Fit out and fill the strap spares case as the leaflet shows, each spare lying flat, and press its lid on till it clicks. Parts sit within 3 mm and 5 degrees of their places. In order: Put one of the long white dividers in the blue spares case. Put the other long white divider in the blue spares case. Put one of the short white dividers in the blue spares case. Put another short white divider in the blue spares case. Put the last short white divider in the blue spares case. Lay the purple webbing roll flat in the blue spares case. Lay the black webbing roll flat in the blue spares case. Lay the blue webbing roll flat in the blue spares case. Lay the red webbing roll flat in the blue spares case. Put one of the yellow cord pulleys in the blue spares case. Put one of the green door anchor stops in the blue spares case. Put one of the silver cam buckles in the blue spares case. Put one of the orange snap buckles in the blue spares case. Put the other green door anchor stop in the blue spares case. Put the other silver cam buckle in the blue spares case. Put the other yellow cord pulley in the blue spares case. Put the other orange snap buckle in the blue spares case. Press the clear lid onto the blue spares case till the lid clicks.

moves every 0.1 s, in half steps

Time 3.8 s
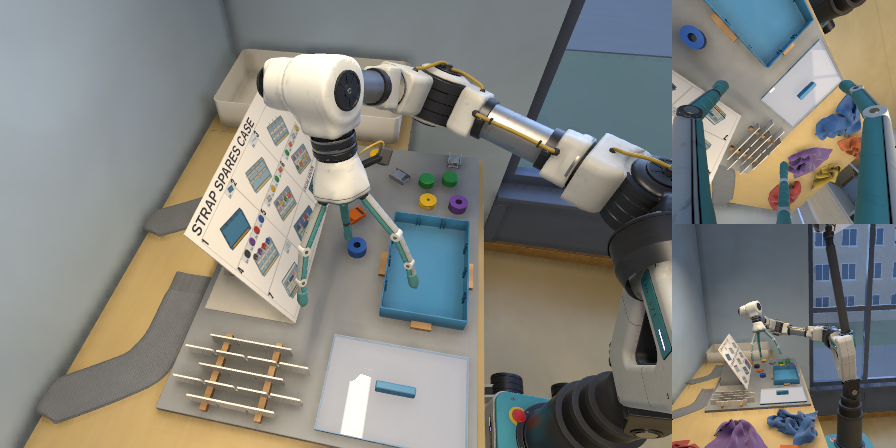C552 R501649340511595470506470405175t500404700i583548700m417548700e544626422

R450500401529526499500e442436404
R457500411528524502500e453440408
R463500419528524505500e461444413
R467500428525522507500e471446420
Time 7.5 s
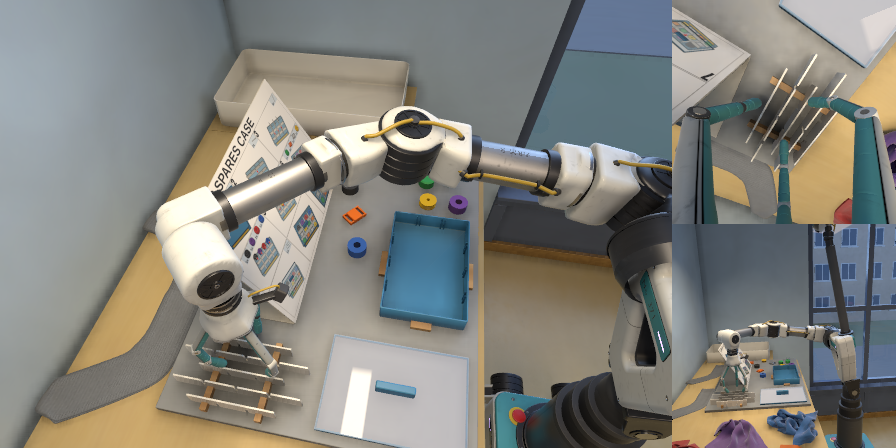C552 R456686323500600500480500402077t500457700i540523700m460523700e525618379

Rt500512500i489494500m511494500
Rt500512500i489494500m511494500
Rt500513500i489494500m511494500
Rt500513500i489494500m511494500
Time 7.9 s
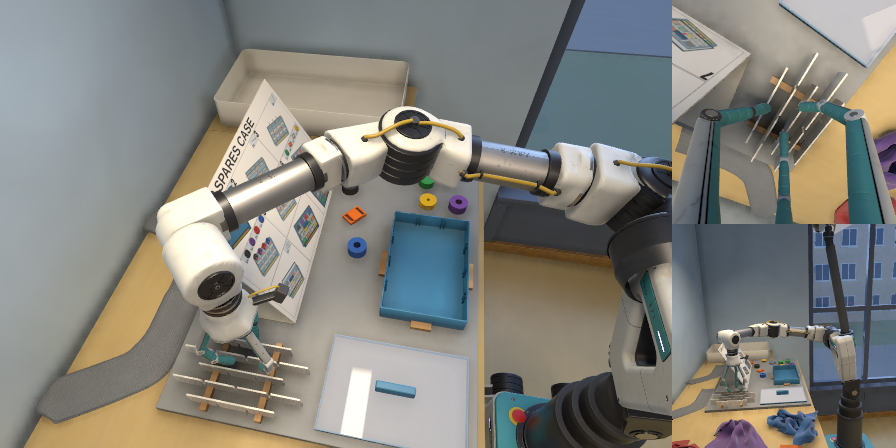C552 R456686323500600500480500402045t500473700i526515700m474515700e525618379

Rt500512500i489494500m511493500
Rt500506500i491495500m510494500
Rt500504500m505497500
Rt500505498i495497498m505497498
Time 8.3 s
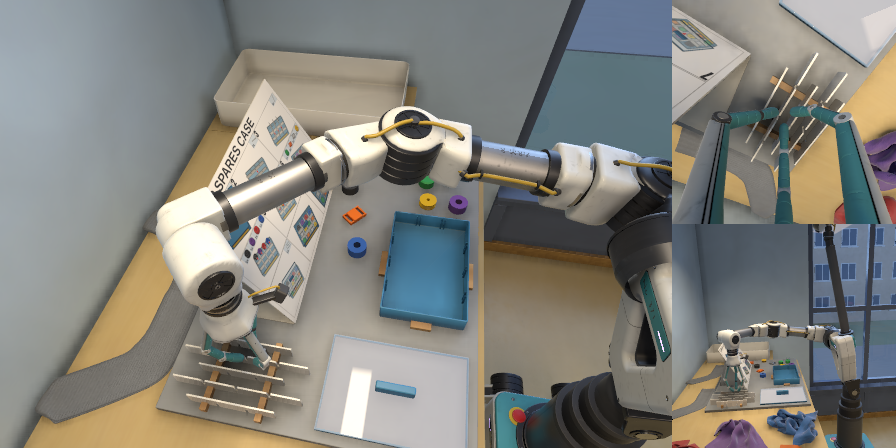C552 R456686323500600500480500402019t500484700i514508700m486508700e525618379

R502504499t500501500i499499500m501499500
R502516499t500499500
R500528500
R502534499
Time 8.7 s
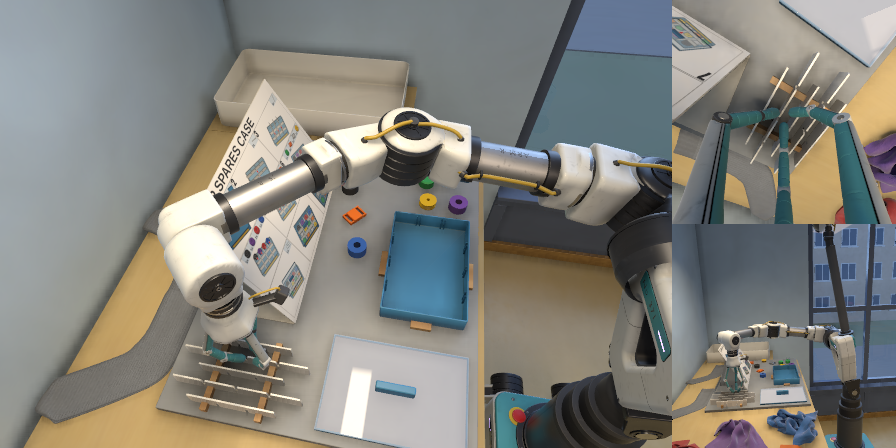C552 R455688323500600500480500402017t500485699i513507700m487507700e525619380

R502534499
R503532498
R502524499t500505500i495497500m505497500
R502516499
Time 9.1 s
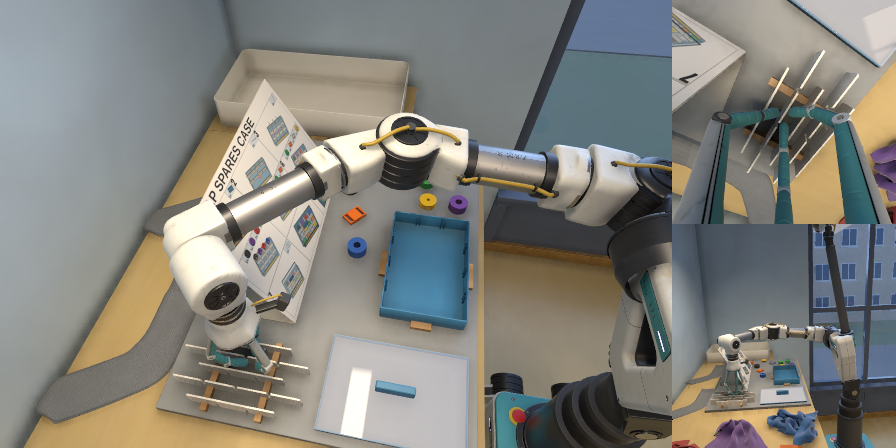C552 R456693323500600500480500402015t500486699i512507700m488507700e525622380

R502506499t500505500i495497500m505497500
Rt500505500i495497500m505497500
Rt500501500i495497500m505497500
Ri494497499m501499499
